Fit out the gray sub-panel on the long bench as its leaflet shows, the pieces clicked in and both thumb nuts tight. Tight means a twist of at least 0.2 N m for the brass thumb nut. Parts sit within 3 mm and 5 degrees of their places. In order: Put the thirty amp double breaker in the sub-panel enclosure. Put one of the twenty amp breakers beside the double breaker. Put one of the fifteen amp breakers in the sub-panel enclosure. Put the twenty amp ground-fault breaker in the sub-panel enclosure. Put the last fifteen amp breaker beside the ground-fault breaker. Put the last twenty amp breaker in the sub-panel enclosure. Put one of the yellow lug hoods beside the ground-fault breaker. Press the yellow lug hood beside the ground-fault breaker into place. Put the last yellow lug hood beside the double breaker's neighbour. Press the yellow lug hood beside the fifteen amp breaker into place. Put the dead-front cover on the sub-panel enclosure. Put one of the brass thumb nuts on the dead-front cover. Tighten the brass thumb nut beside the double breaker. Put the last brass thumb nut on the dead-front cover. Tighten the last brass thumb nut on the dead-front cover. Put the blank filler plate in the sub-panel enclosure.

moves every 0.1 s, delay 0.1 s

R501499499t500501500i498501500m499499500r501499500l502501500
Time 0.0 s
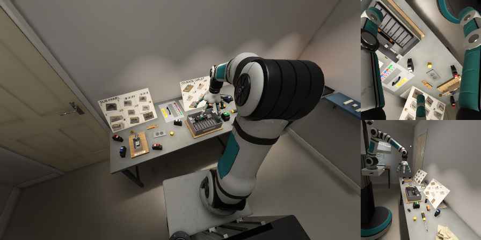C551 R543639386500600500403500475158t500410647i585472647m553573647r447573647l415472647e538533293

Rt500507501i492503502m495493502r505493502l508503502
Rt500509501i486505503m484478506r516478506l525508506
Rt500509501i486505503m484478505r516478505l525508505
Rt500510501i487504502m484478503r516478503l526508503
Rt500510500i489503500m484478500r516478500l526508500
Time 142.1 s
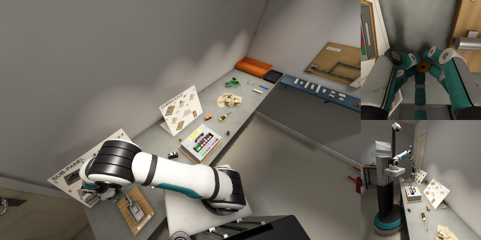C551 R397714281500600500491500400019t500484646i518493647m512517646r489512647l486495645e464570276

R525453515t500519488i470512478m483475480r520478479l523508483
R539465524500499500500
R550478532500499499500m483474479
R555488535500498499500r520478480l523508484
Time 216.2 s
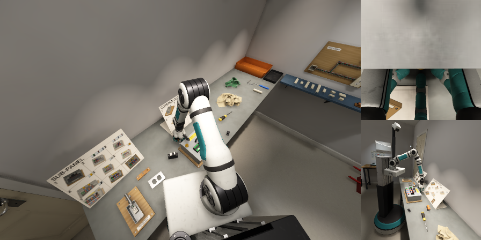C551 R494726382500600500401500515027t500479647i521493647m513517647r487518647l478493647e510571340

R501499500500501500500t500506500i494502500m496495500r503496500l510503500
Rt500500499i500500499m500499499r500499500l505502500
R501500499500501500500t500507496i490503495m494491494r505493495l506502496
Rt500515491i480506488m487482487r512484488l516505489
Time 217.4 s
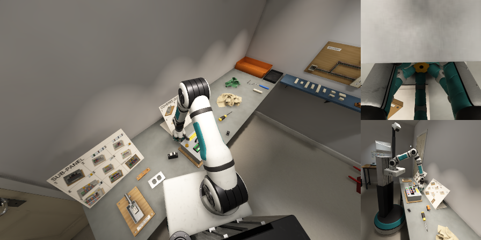C551 R494723382500600500401500517019t500483647i518495647m511515647r489514646l484495646e511568338

R502457499500486500500t500518490i475506485m485478484r516483487l520507488
R509452502500476500500t500520488i473507482m483476481r517481484l522508485
R518451504500469500500t500521487i470507480m481474479r519478481l525508483
R533460508500464500500t500522487i469508479m480474478r519477480l526508482
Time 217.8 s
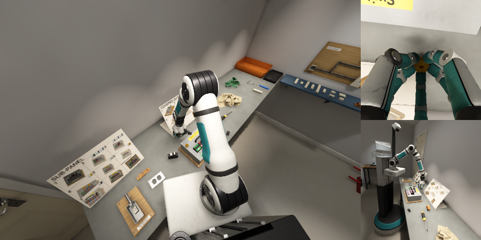C551 R497704383500600501400500491019t500483647i518495647m511515647r490514646l484495646e517555328

R547473510499462500500t500522486i469508478
R555485512499461500500
R556492513500461500500
R553496512500464500500
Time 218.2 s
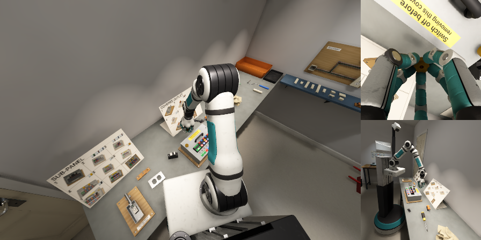C551 R516694388499600500420499439019t500483647i518495647m511514647r490514646l484495646e528551326

R549498510500468499500
R544500509500474499500
R538500508501480499500
R532502507501488500500
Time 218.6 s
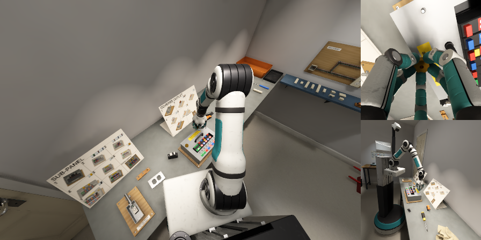C551 R536694393500600500453499412019t500483647i518495647m511514647r490514646l484495646e537552328

R526505504500494500500t501520488i471507480m481476480r518480482l523507484
R515504502t501516491i476506485m484481485r515485487l518505489
R505501501500499499500m484480485
R500499499t501516491
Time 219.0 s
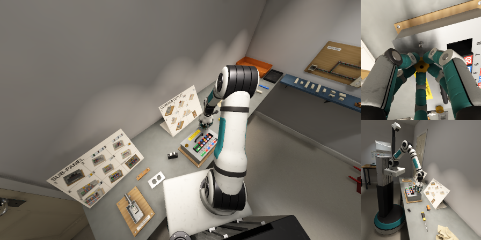C551 R544696395500600500461500408019t500483647i518495647m511515647r490514646l484495646e540554330

Rt501516491
hold
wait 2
R500499500
hold
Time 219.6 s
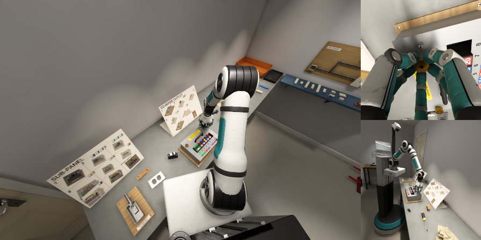C551 R544696395500600500462500408019t500483647i518495647m511515647r490515646l484495646e540554330

R500499499
hold
hold
R506501502
R511502505
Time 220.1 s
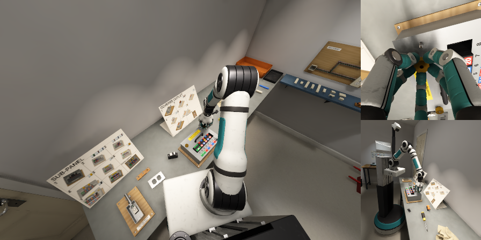C551 R544696395500600500462500408020t500483647i518495647m511515647r490515646l484495646e541554331

R512503506
R510502505
R507502503
R503503501501500500500
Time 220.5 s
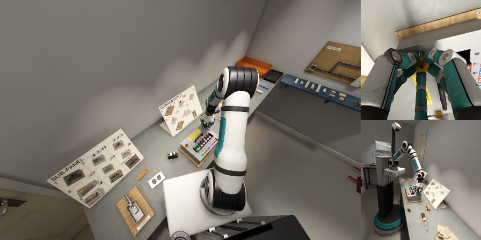C551 R549697397500600500461500408020t500483647i518495647m511515647r490515646l484495646e543556332

R500505499
R499505498
R500506499t501516491m483480484r515484487
R500508499t501517491i475506484m482479483r516483486
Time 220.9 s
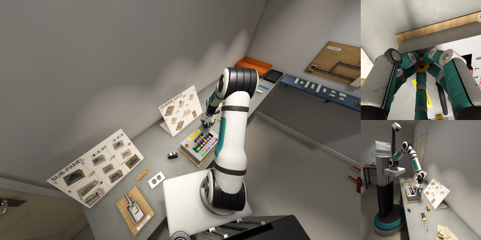C551 R549699398500600500461500408019t500483647i518495647m511515647r490515646l484495646e543558334

Rt501518490i473507483m482478482r517482485l520505488
Rt501518490
Rt501520488i471508480m481476480r518479483l523507485
Rt501521487i470508479m480475478r518478481l524507483
R500501499500504501500t501522486i469508478m479474477r519477480l525508482
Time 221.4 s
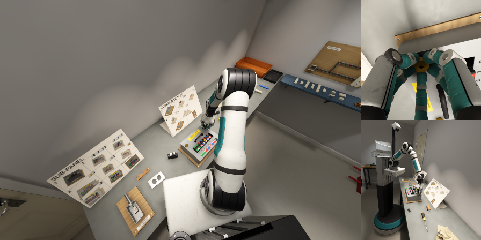C551 R549701398500600500462500408019t500483647i518495647m511514647r491515646l484495646e543558335

R500501499500522501500t502522486
R500500499500541500500t502522487
R500500499500550500500t502522487r518477480
R500500499500552500500t502522487
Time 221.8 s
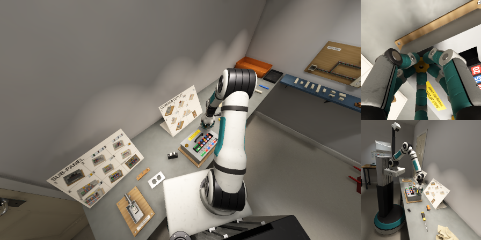C551 R549701398500600500429500430019t500483647i518495647m511514647r491515646l484495646e543558335

R500500499500553501500t502522487
R500500499500553501500t502522487
R500500498500553500500t502522487
R500500498500552500500t502522487
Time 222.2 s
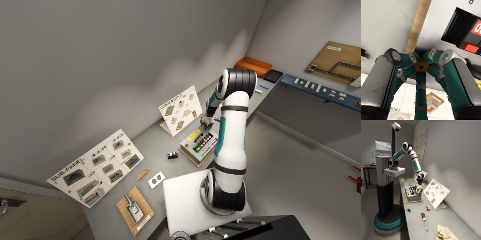C551 R549701398500600500400500500019t500483647i518495647m511514647r490514646l484495646e543558335

R500500498500552500500t502522487
R500500498500552500500t502522487l525508483
R500500498500552500500t502522487
R500500498500553501500t502522487
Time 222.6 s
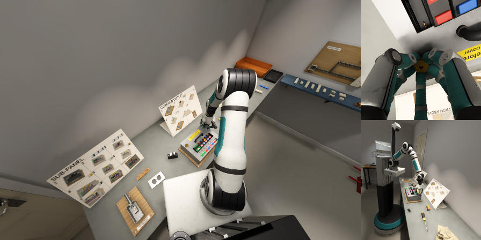C551 R549701398500600500428500569019t500483647i517495647m510514647r490514646l484495646e543558335

R500500498500553501500t502522487
R500500498500552500500t502522487
R500500498500552500500t502522487
R500500498500552500500t502522487i469508478
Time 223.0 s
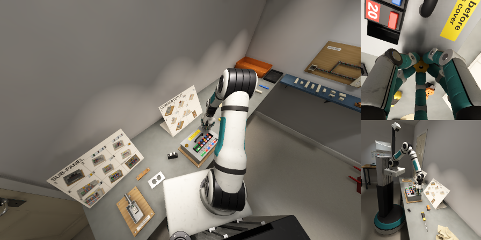C551 R549701398500600500507500600019t500483647i517495647m510515647r490514646l484495646e543558334

R500500498500552500500t502522487r520478481
R499500498500552500500t502522487
R499500498500553500500t502522486r520478480l525507483
R500500498500553500500t502522487
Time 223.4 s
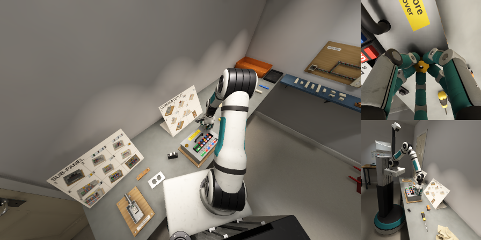C551 R549701397500600500568500574019t500483647i517495647m511515647r490514647l484495646e543558334

R500500498500552500500t502522487
R499500498500552501500t502522487
R499500498500552501500t502522486
R499500499500552500500t502522487
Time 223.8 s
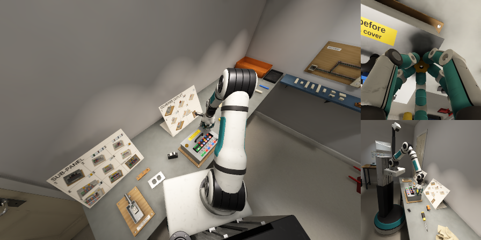C551 R549701397500600501600500505019t500483647i517495647m511515647r490514646l484495646e543558334

R499500499499552500500t502522487
R499500499500553501500t502522487i469507478
R500500499500553500500t502522486r521478480
R500500499500552500500t502522486
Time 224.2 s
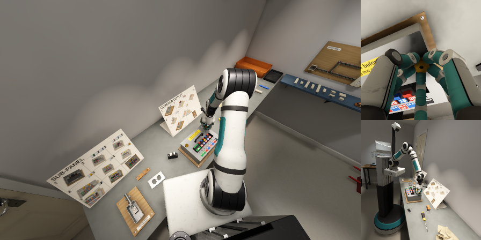C551 R549701398500600501575501434019t500483647i517495647m511515647r490514646l484495646e543558334

R499500499500552501500t502522486
R499500499500548501500t502522486r519478480
R500500499500529500500t502522486r518477480
R499500499500510500500t502522486l525508483
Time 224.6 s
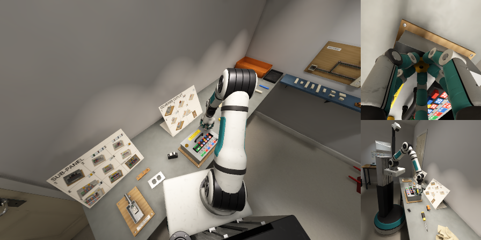C551 R549701398500600501514501401019t500483647i517495647m511514647r492515646l484495646e543558335

Rt502522486
Rt502522486
Rt502516491i477506486m485481485r513483487l518506489
R500500499500498500500t500505498i493502497m495494497r504495497l506502497
R500500499500496500500t500499500i500499500m500501500r500501500l499500500
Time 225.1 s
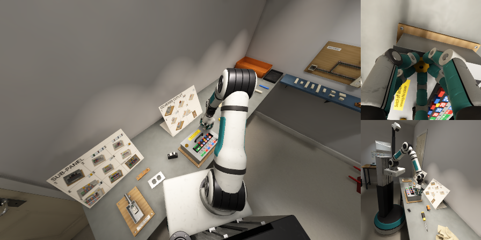C551 R549701398500600501511501401019t500483647i518495647m511515647r491515646l484495646e543558335

R499500499500495500500
R500501499500495501500t500499499i500500499m500500499r501501499
R500500499500495501500i500500499m500500499r500501499l499500499
R501499499500491500500t500497499i502499499m502502499r498502499l497499499
